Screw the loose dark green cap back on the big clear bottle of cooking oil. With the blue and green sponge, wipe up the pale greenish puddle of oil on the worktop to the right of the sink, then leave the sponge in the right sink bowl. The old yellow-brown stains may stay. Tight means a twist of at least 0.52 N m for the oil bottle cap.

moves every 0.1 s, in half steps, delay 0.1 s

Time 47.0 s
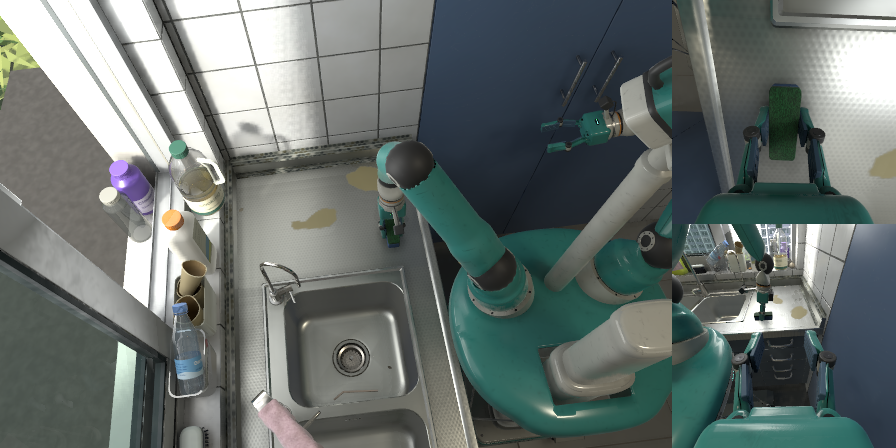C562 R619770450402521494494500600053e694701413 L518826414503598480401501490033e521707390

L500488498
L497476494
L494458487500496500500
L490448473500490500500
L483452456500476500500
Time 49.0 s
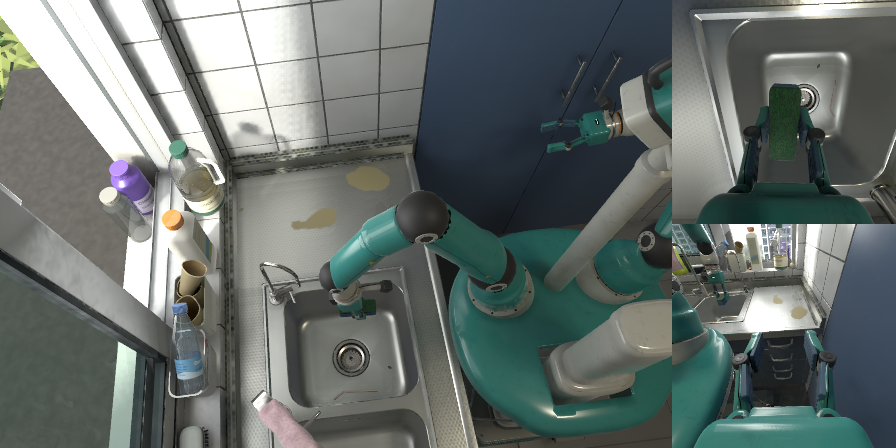C562 R619770450402521494494500600053e694701413 L493814353521598503507501400033e524699357

L494498485498488500500
hold
hold
hold
L498516500
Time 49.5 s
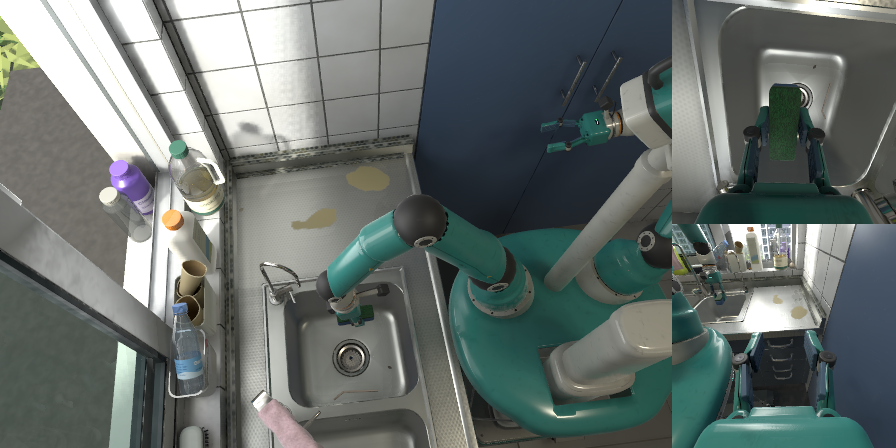C562 R619770450402521494494500600053e694701413 L492814350521598503515500401033e523700355

L496538499
L494568499
L493592497
L494608499
L492612499
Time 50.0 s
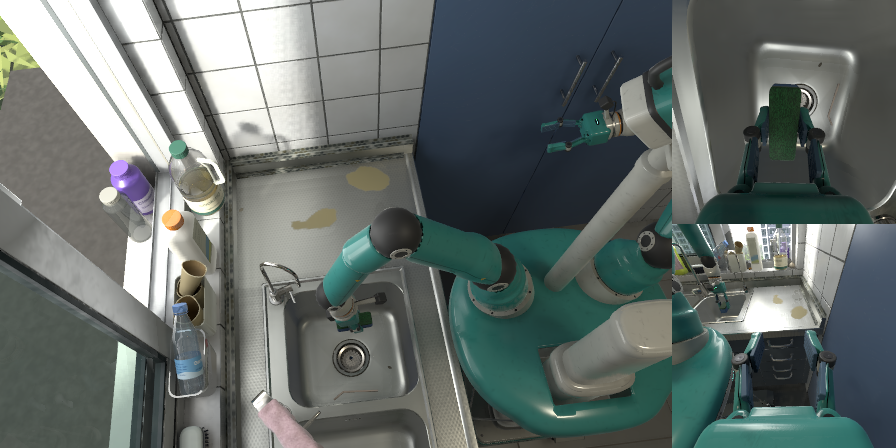C562 R619770450402521494494500600053e694701413 L491831350521598503515500401033e512708354

L490614500
L489612498
L494602499
L496588499
L498566498
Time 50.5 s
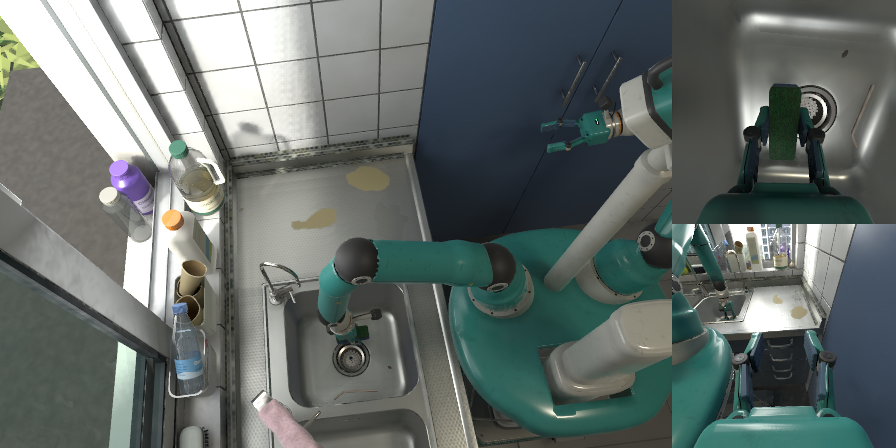C562 R619770450402521494494500600053e694701413 L489861349521598503515500401033e495732351

L498548500
L500530500
L500518500
hold
hold
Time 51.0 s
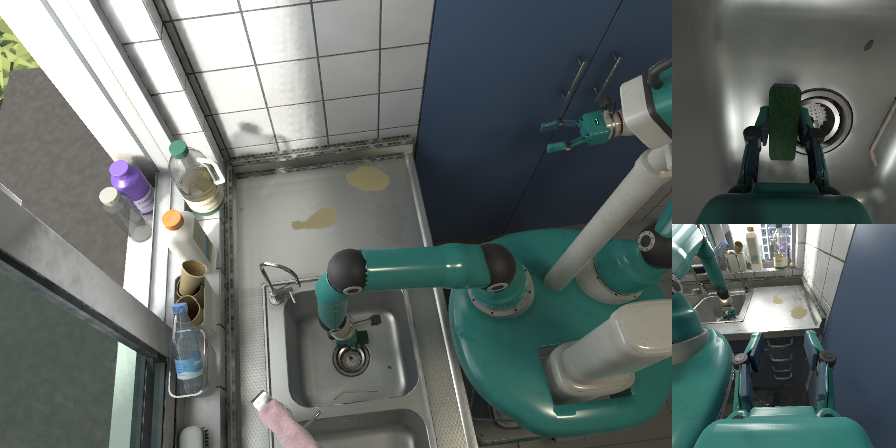C562 R619770450402521494494500600053e694701413 L488871349521598503515500401033e490743350

hold
L500498500500500500540
L500498500500500500540
L500498500500500500540
L500498500500500500540
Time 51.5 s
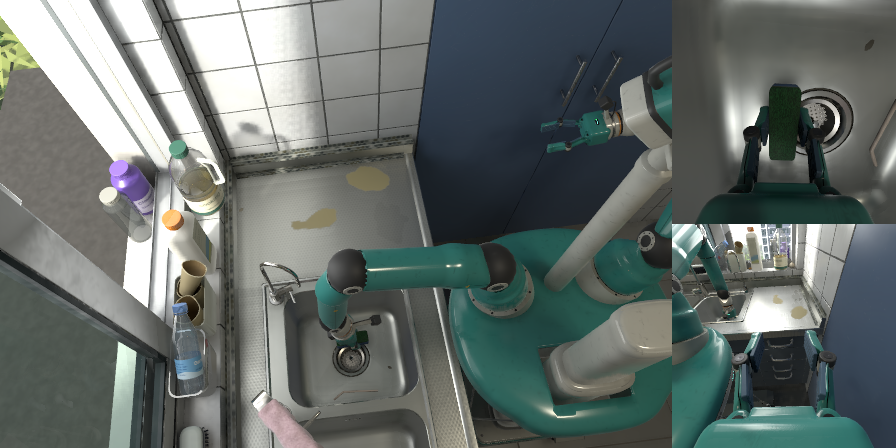C562 R619770450402521494494500600053e694701413 L488871349521598503515500401040e490744350

L500498500500500500537
hold
hold
hold
L500490498
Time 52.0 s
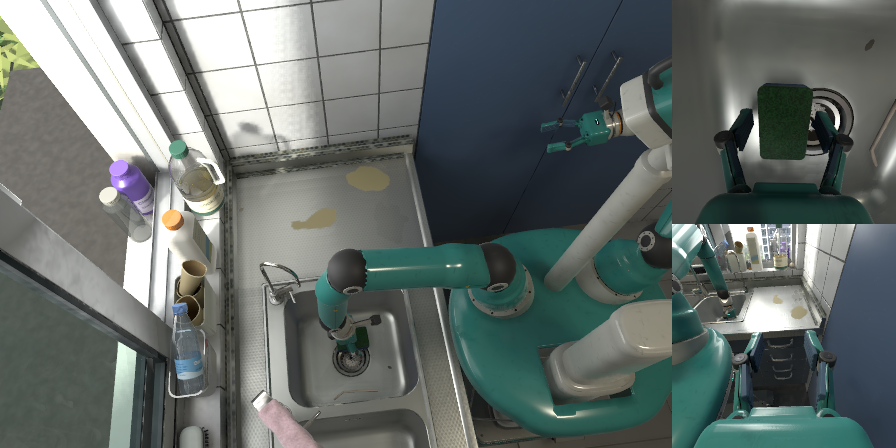C562 R619770450402521494494500600053e694701413 L488871349521598503515500401077e490744350

L500478498
L502456500
L502430500
L504408499
L508398501
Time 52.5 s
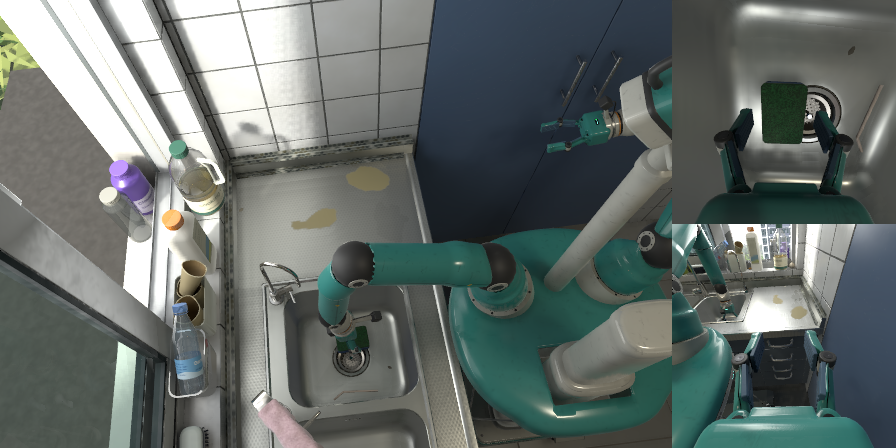C562 R619770450402521494494500600053e694701413 L489860349520598503515500401077e493735351

L514392502
L519388503
L521384503
L521384503
L518386501
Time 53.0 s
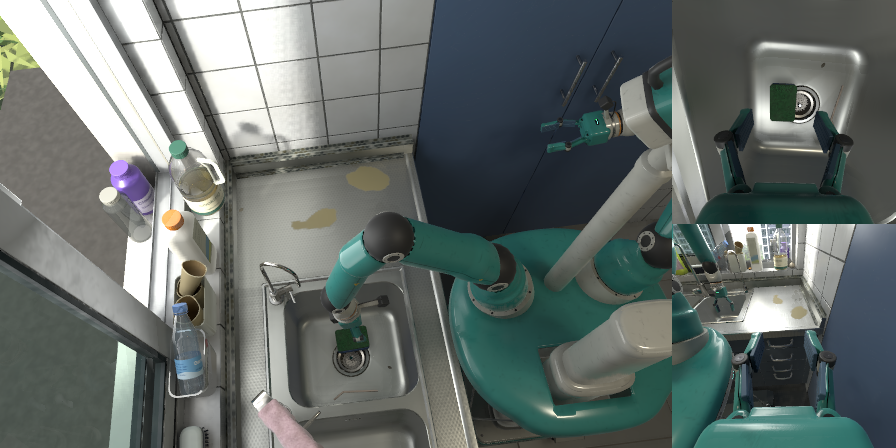C562 R619770450402521494494500600053e694701413 L493831350520598503515500401077e509711353

L518392501
L516410501
L512436500
L506464499
L500484500
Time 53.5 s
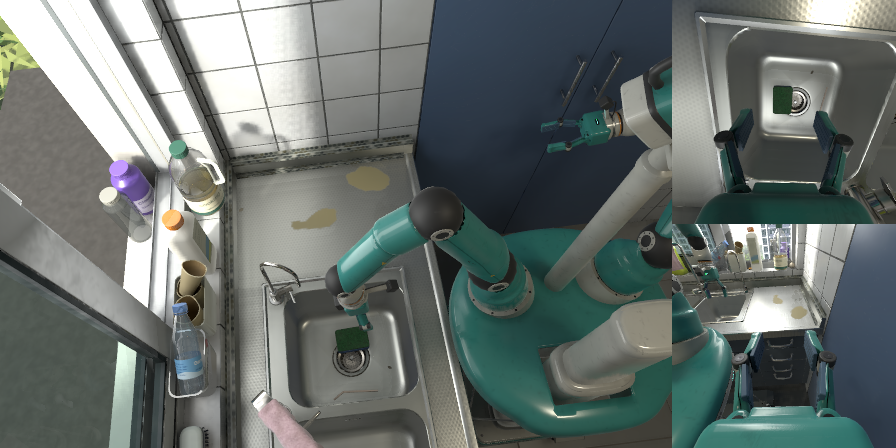C562 R619770450402521494494500600053e694701413 L497808350520598503515500401076e529696356

L500494500
L500496500
hold
hold
hold
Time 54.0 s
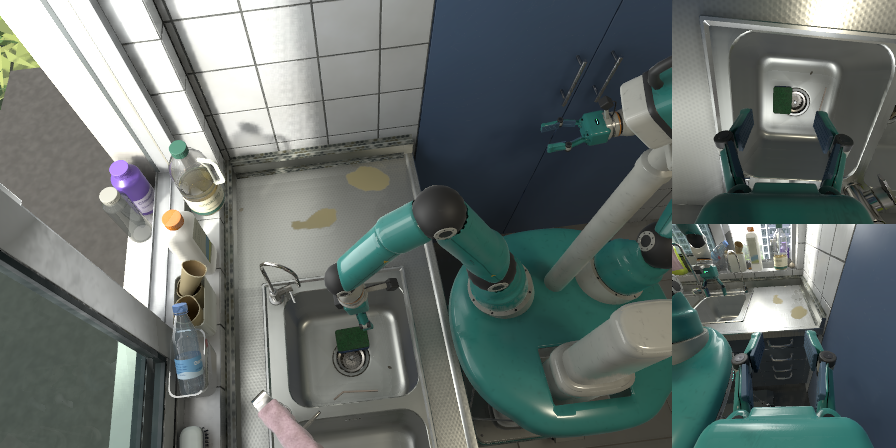C562 R619770450402521494494500600053e694701413 L497807350520598503515500401076e531695357

hold
hold
hold
hold
hold
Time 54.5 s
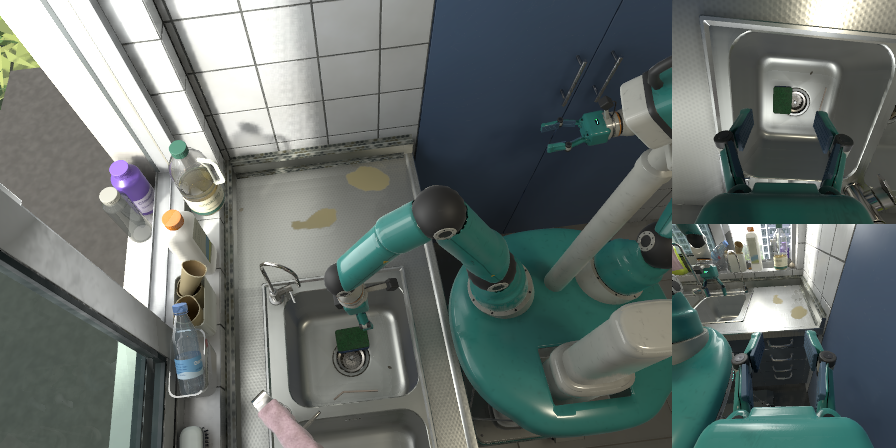C562 R619770450402521494494500600053e694701413 L497807350521598503515500401076e531695357

hold
hold
hold
hold
hold
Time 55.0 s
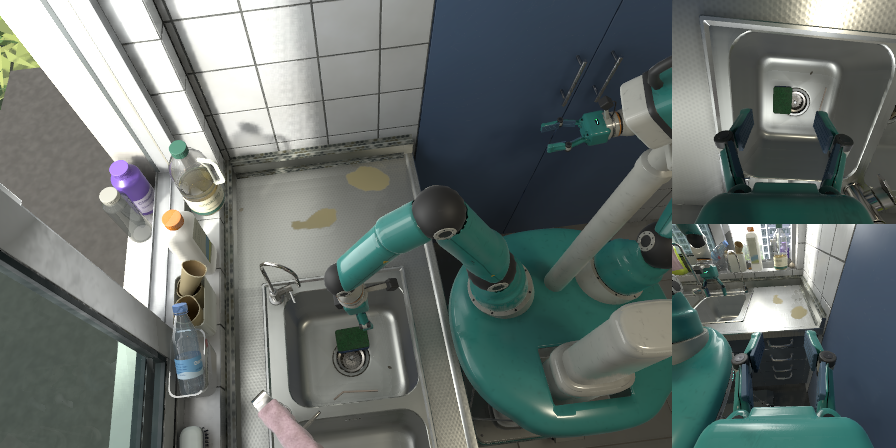C562 R619770450402521494494500600053e694701413 L497807350521598503515500401076e531695357

hold
hold
hold
hold
hold
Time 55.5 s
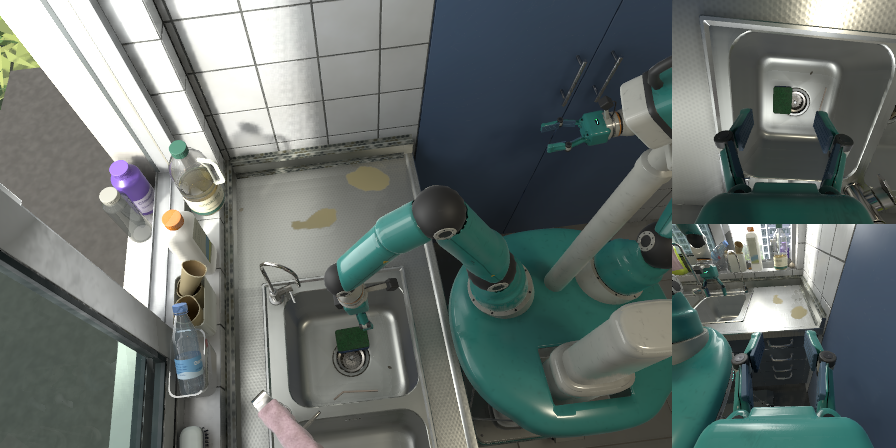C562 R619770450402521494494500600053e694701413 L497807350521598503515500401076e531695357

done
